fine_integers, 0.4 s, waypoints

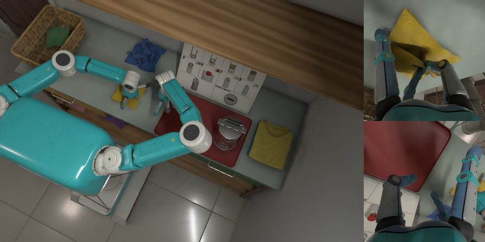R 411 -310 154, 1 0 -100, 34 94 0, 44, tips 0 -29 123, 92 0 112, 0 29 124, -93 0 111. L 407 -80 33, 1 23 -97, -6 -97 -23, 0, tips 0 8 121, 85 0 118, 0 -4 119, -76 0 122. Base. Camera -44 -583 1330, 31 14 -94, 40 -92 0
41066,-30973,15423,5421,30875,-41,4445,0,-2882,12333,9171,0,11245,0,2903,12358,-9317,0,11126,40672,-8032,3329,-29120,879,19,0,0,767,12127,8506,0,11751,0,-367,11856,-7560,0,12190,0,0,0

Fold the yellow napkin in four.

41061,-30971,15360,5347,30892,-30,4447,0,-2948,12357,9559,0,10882,0,2879,12356,-9537,0,10901,40658,-8406,2653,-29142,879,45,0,0,-1444,10416,8569,0,11735,0,2311,9526,-7592,0,12191,4,-5,7
